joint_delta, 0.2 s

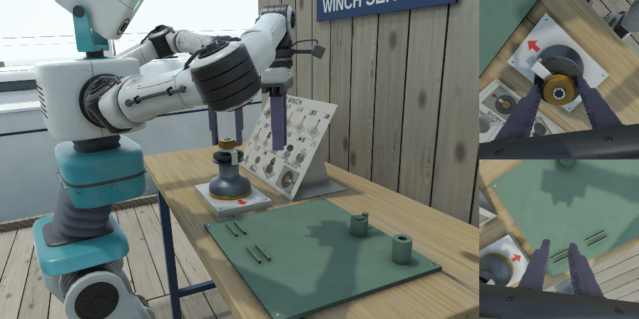R joints 123 73 -100 114 -72 106 -91, 370 -350 216, 0 0 -100, -72 -69 0, 30. L joints 114 -1 -99 87 -65 83 126, 383 -78 168, 0 0 -100, -67 75 0, 62. Torso joints 365. Base. Camera -129 -1034 429, 48 83 -28, 86 -51 -5

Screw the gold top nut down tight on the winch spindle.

L499500499501499499500481 B500500500
